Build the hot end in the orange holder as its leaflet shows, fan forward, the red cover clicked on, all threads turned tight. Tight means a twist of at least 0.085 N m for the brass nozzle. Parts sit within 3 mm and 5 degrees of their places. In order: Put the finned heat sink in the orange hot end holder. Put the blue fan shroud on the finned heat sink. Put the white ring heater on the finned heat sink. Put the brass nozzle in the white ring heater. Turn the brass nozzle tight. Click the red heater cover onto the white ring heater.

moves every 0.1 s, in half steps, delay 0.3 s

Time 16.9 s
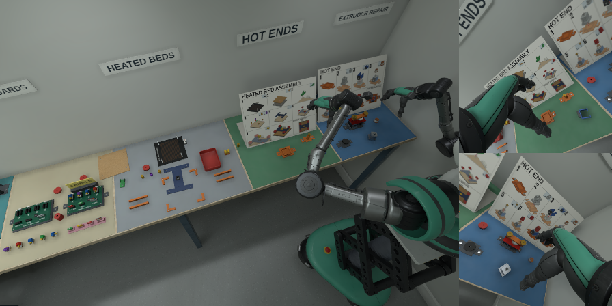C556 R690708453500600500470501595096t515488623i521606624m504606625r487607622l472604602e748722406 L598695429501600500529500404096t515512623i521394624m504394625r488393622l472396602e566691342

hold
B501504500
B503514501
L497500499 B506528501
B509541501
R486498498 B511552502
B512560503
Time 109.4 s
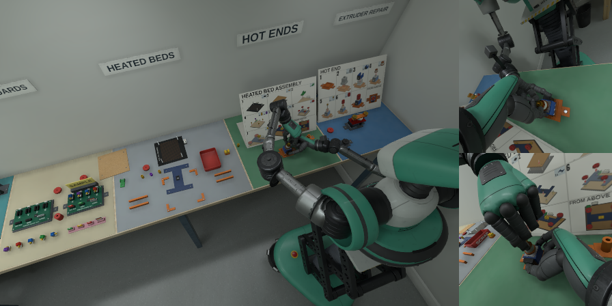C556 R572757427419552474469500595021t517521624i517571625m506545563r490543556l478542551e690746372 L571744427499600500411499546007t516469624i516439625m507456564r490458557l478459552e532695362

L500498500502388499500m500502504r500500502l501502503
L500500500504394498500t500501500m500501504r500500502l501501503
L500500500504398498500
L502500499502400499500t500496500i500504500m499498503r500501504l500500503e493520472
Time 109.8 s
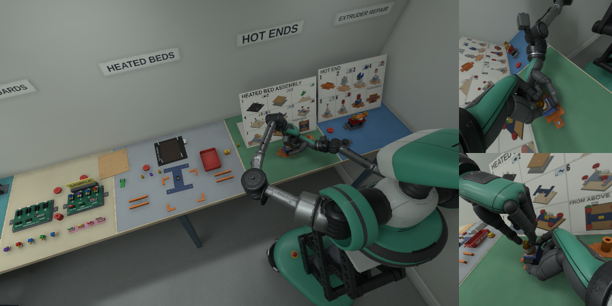C556 R572757427419552474469500595021t517521624i517571625m506545563r490543556l478542551e690746372 L571743427499600499410499457008t515470624i515436626m507457569r490459561l478460555e515696341

L503500501502396499500t500495500i500505500e509544491
L501502502502398499500t500495500i501506500
L499498503502432499500t500495500i501506500m500500501
L499498503502470499500t501497499i501504499
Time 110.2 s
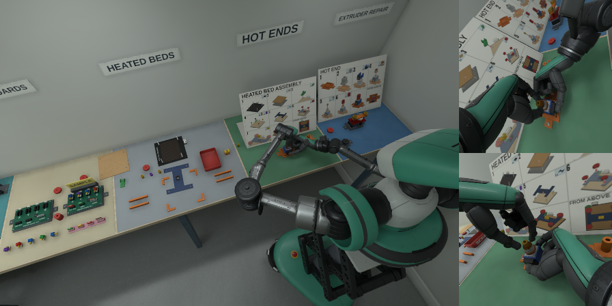C556 R572757427419553474469500595021t517522624i517571625m506545563r490543556l478542551e690746372 L571744427500600500460500408006t515469624i515438626m506457573r490460565l479461559e513699335

Lt501490496i501510496m500500498r500500498l501499498
L498500501t502482493i502515493m500500497r500500497
Lt503480493i503517493m500500497l501499497
L498498501498508501500m500500497r500500497l501500497
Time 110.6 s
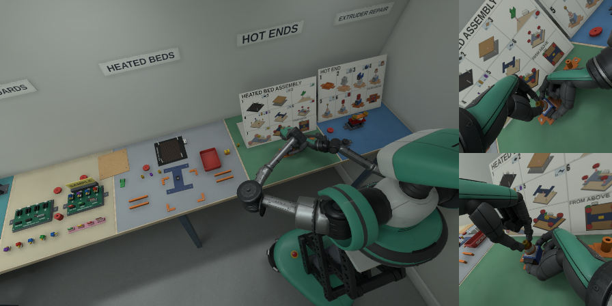C556 R572757427419552474469500595021t517522624i517571625m506545563r490543556l478542551e690746372 L571744427501600501499501400003t514467625i516442626m506456574r490460566l478461560e515702337

L500498500498542501500m500500497r500500497
L500500500498580501500m500500497r500500497l500500498
L500498500500600500500m500500497r500500497l500500498
L500498500499602498500
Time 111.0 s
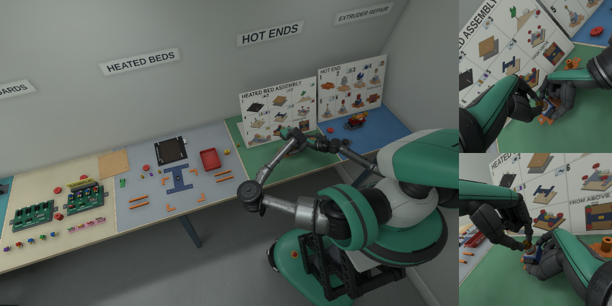C556 R572757427419552474469500595021t517522624i517571625m506545563r490543556l478542551e690746372 L571744427501600501497501400001t515465624i516443625m506456571r490460563l479460557e515702337

L501498502499604498500m500500497r500499497l500499498
L501498502499608498500
L501498502499612498500m500500497l500499498
L500498500499616498500
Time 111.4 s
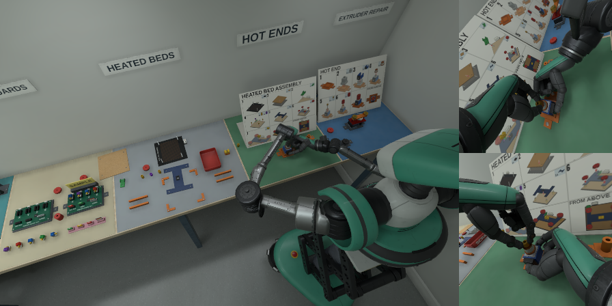C556 R572757427419553474469500595021t517521624i517571625m506545563r490543556l478542551e690746372 L571744427500600500433500426001t515465624i517442625m506456567r490460559l479461554e515700338

L502498499500618500500m500499498r499499499l500499498
L502500499500618500500e569474591
L502500499498618501500
L502500499498618501500m500500499r500499499
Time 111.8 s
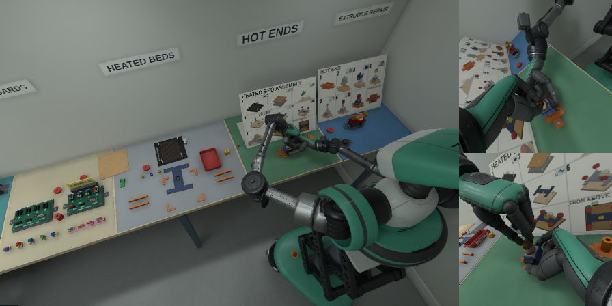C556 R572757427419553474469500595021t517521624i517571625m506545563r490543556l478542551e690746372 L571744427501600500400501495001t516465624i517442625m506456564r490459557l479459552e524701352

L502498499498598501500t501490497i501510497e572466562
L502498499499556503500t500499500i500501500m500500501r500500501
L499500498499520503500t500501500i500499500m500500501r500501501
Lt499501500i500499500
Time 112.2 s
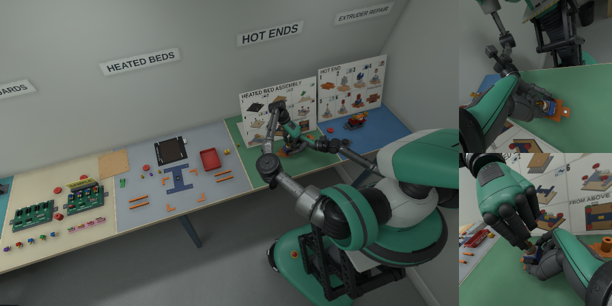C556 R572757427419553474469500595021t517521624i517571625m506545563r490543556l478542551e690746372 L571744427502600501428501569002t516465624i517442625m506455563r490458556l478458551e539695368

Rt500534488 L500500500498480501500t499501499i500498499
L501500502499436503500t499502500i500497500
L498500501500400500500t499503500i500497500e424518440
L497500499500384500500
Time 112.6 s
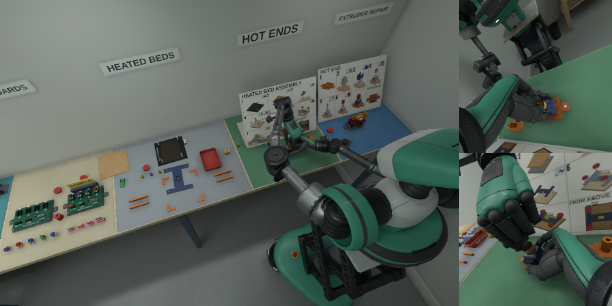C556 R572757427419553474469500595021t517522624i517571625m506545563r490543556l478542551e690746372 L571744427501600501440500580005t517467625i516441626m506455564r490459557l478458551e541693369

L497498499500382500500t500501500m500500502r500500502l500501501
L500498500502382499500i499499500m500501505r500501504l500501503
L501500502502382499500t499500500i499499500m500502507l501503504e434500410
L500500500502384499500m500501506l501501506
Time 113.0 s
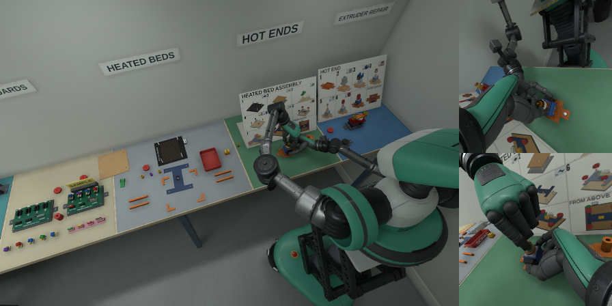C556 R572757427419553474469500595021t517522624i517571625m506545563r490543556l478542551e690746372 L571744427500600500403500523009t516470625i516438625m506455564r490459557l478459551e525697355

L500500500502388499500m500499504r500499504l500500504
L500500500503394496500m500500502l500500503
L502500499502400499500m500500502r500499503l500500502e491516469
L502502499500396500500m500500502r500500502e511552486
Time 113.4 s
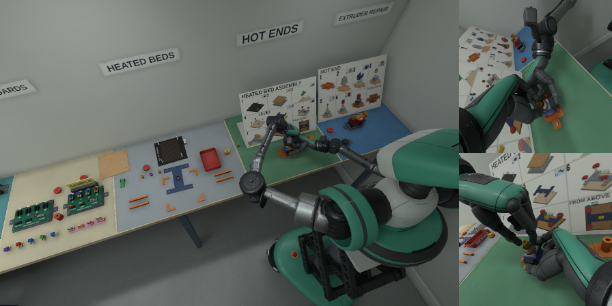C556 R572757427419552474469500595021t517522624i517571625m506545563r490543556l478542551e690746372 L571743427499600500417499445009t515470625i516436626m506457571r490460561l479461556e514696339

L501500502502392499500m500500502l501500502
L499500503502422499500r500501501
L499498503503466501500r500501501
hold
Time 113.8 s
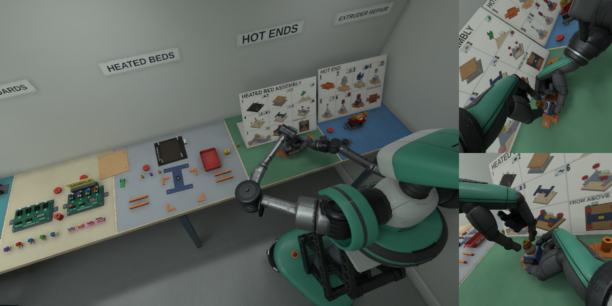C556 R572757427419553474469500595021t517522624i517571625m506545563r490543556l478542551e690746372 L571744427500600499465499406009t515470625i516436626m506457573r490459565l478461559e514700335

hold
hold
hold
Lt500494500i500505500
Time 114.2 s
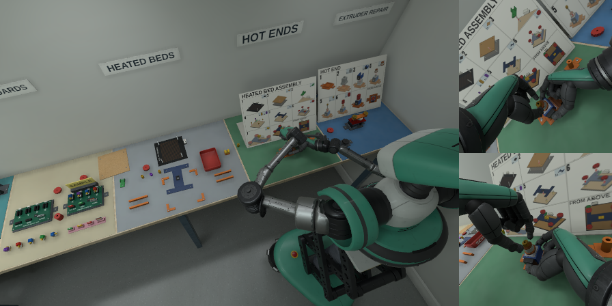C556 R572757427419552474469500595021t517522624i517571625m506545563r490543556l478542551e690746372 L571744427500600501499501400009t515470625i516436626m506457574r490460566l479461560e516704336

L500500500497502499500
Lt500494500i500506500
Lt500499500i501506500
Lt501495498i501505498l500500499
Lt501487496i502512496m500500497r500500497l500500498
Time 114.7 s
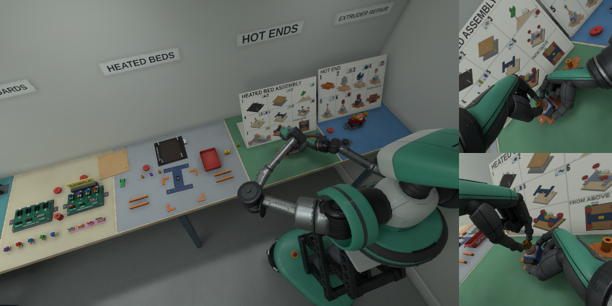C556 R572757427419552474469500595021t517522624i517571625m506545563r490543556l478542551e690746372 L571744427501600500498500400003t515466625i515440626m506457574r490460566l479461560e516704337

Lt502480493i503517493l500500497
L500500500500508500500i503518493m500500497r500500497
L500500500500544500500t502480493i503519493m500500497r500500497l501500497
L501500502500584500500m500500497r500500497
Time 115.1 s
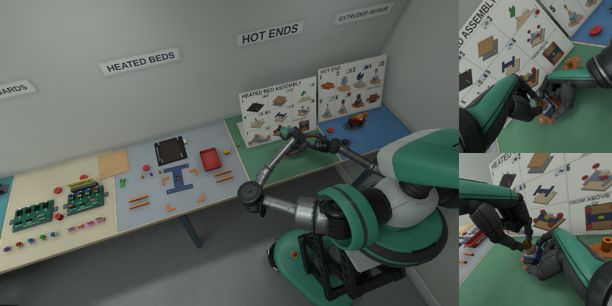C556 R572757427419552474469500595021t517522624i517571625m506545563r490543556l478542551e690746372 L571744427501600500498500400001t515465624i516442626m506456572r490460564l479461558e516704337

L500500500500604500500m500500497r500500497l501499498
L500500500500606500500m500500497r500500497l500500498
L501500502500608500500
L501500502499612498500i503519492m500500497r500499497l500500498
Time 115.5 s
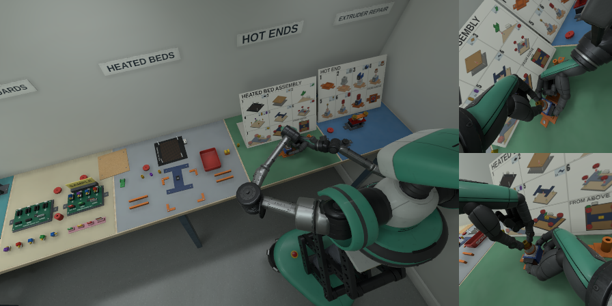C556 R572757427419553474469500595021t517522624i517571625m506545563r490543556l478542551e690746372 L571744427500600500452500412001t515465624i516442626m506456569r490460561l479461555e514702335

L500500500499616498500
L500500500499618498500m500500497l500499498e553492583
L502500499500618500500
L502500499500618500500m500499498r499499499l500499499e571470592
